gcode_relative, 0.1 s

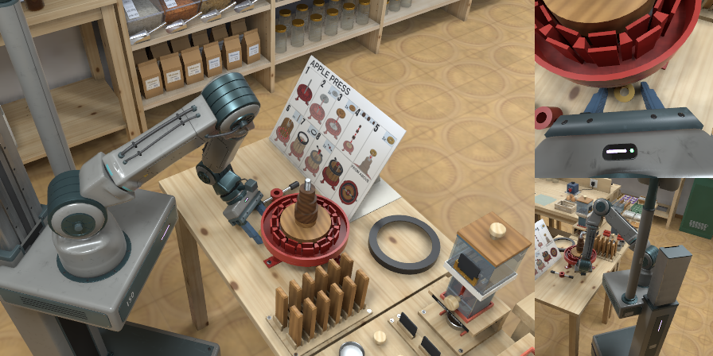R 384 279 797, 65 -15 -74, -22 -97 0, 60. Base. Camera 647 -653 1936, -19 69 -70, 97 26 0

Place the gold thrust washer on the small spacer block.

G91 G1 X0.0 Y0.1 Z-0.3 A0.0 B0.0 C0.0 S19.9
